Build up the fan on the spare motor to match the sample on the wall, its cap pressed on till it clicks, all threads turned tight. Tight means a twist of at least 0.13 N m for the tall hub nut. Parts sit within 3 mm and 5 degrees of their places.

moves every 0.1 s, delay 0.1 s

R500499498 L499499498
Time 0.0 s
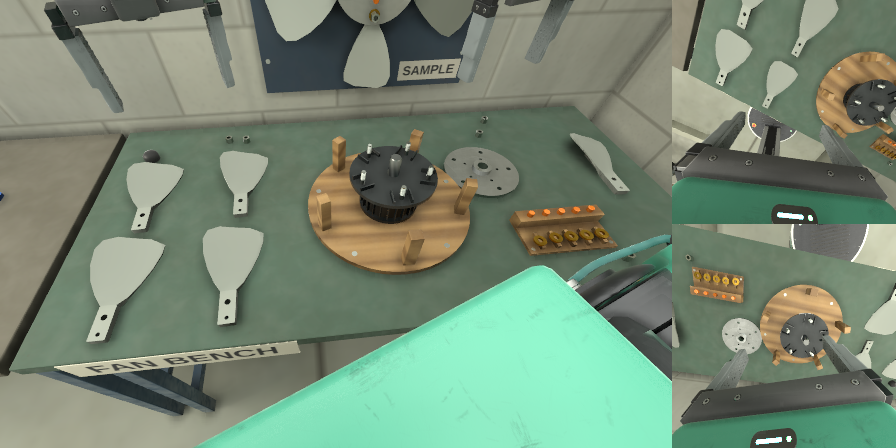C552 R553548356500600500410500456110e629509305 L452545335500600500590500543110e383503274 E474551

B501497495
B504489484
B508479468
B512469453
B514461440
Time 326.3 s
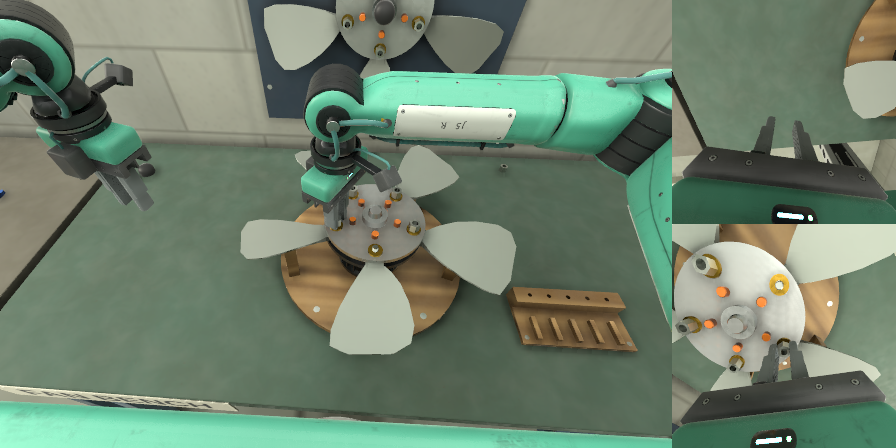C550 R497602339501600500441501419016e590547328 L422584333500600500594500465027e345547284 E503550

R501499499501558501500
R501499499500560500500
R501499499500560500500e500493499
R501498499501560500500
R501498499501561500500
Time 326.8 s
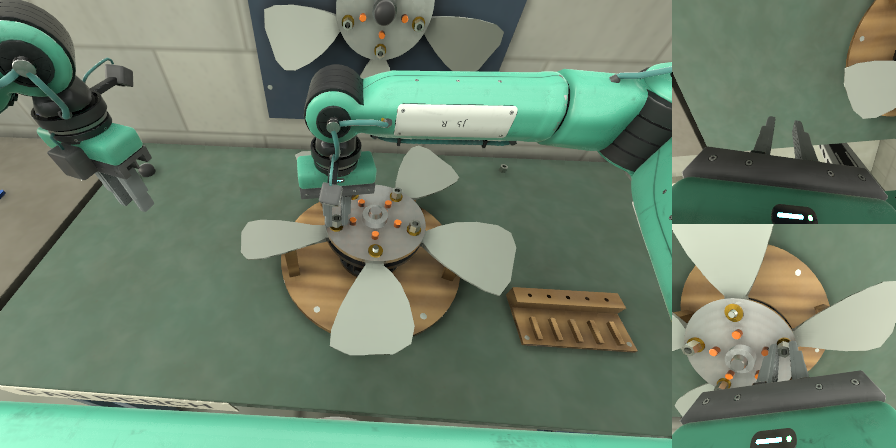C550 R497602339501600500401501510016e590544327 L422583333500600500594500465027e345547284 E503550

R501498499501561500500
R501498499501560500500
R501498499501561501500
R501498499501560501500
R501498499500560500500
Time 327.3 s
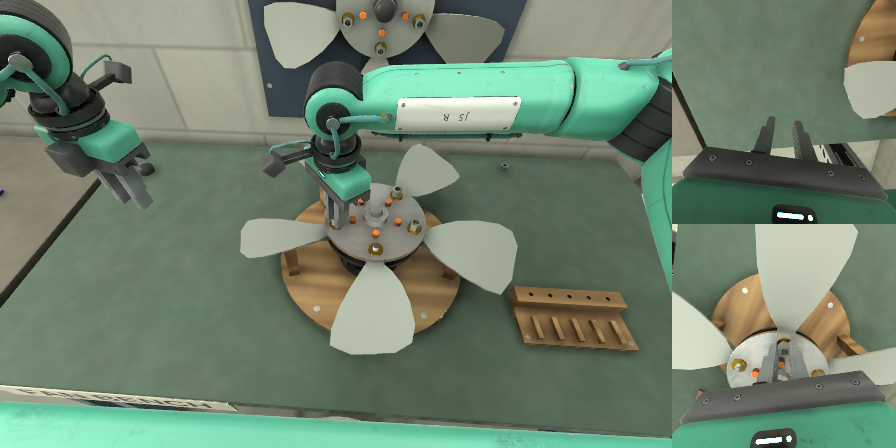C550 R497602339500600500463500593016e590542327 L422583333500600500594500465027e346547284 E503550

R501498499500561500500e500491499
R501498499501560500500
R501498499501560500500
R501498499500561500500
R501498498500561500500
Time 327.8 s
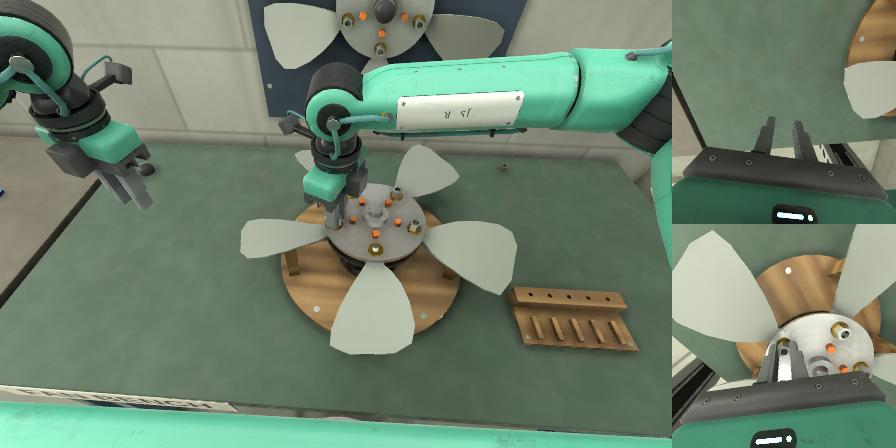C550 R497602339500600500565500576016e589538326 L422583333500600500594500465027e345547284 E503550

R501498498501561500500
R501498498501560500500
R501498498500561500500e499488498
R501497498500560500500
R501497498500560500500
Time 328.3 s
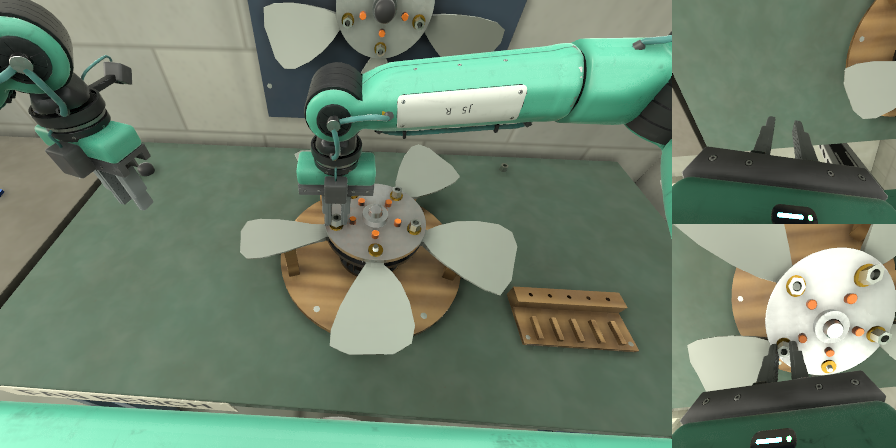C550 R497602339500600501597500477016e589533325 L422583333500600500594500465027e345547283 E503550

R501497498500561500500
R501497498501557500500
R500497498501536500500
R500497499500514500500
hold
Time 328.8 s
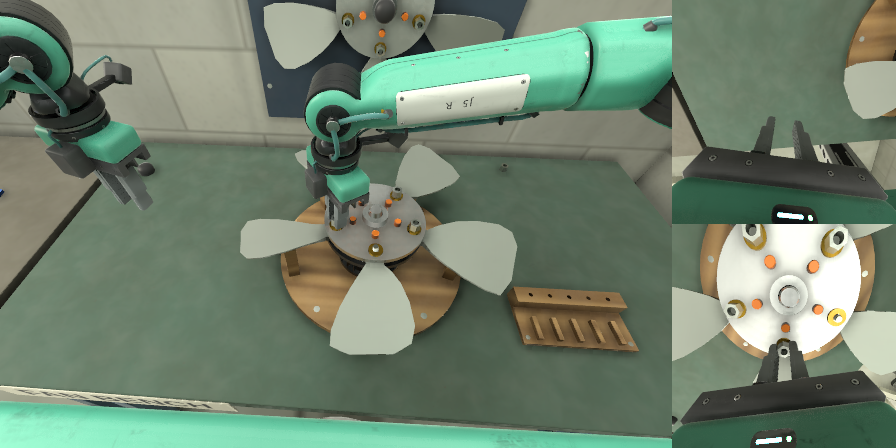C550 R497602339501600501545500411016e588529325 L422583333500600500594500465027e345547283 E503550

hold
R500497499500500501510
R500497499500500501508
hold
hold
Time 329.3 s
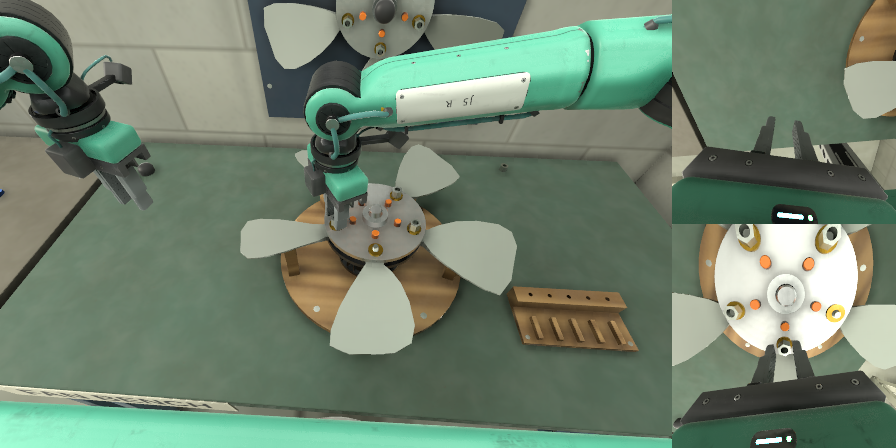C550 R497602339500600501545501410024e588529325 L422583333500600500594500465027e345547284 E503550

R502500499500496500500
R502500498500476500500
R501500498500453500500
R501499499500441500500
R501499500500440500500e500508502
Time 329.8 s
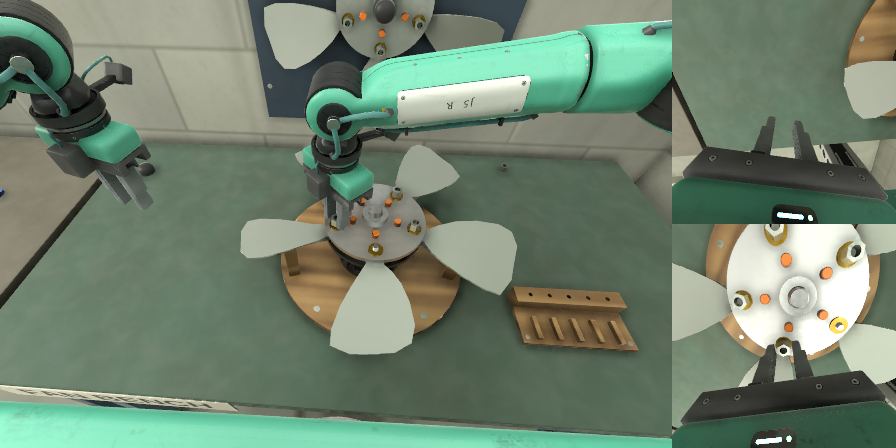C550 R497602339500600500579500438024e589533326 L422583333500600500594500465027e345547284 E503550

R501499499501439500500
R501499498501439500500
R501499498500440500500
R501500499500439500500
R501500500500439500500
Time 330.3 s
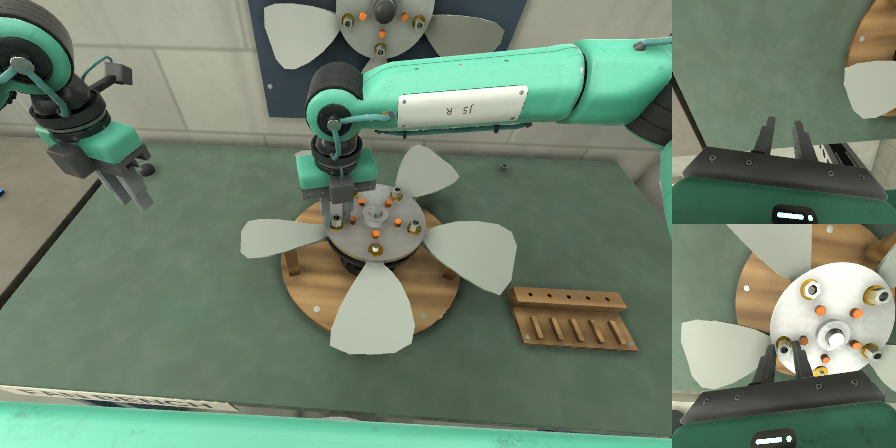C550 R497602339500600500591500540024e590537326 L422584333500600500594500465027e345547284 E503550

R501499499500439500500e500506501
R501499499500439500500
R501499499500439500500
R501499499500439500500
R501499499500440500500
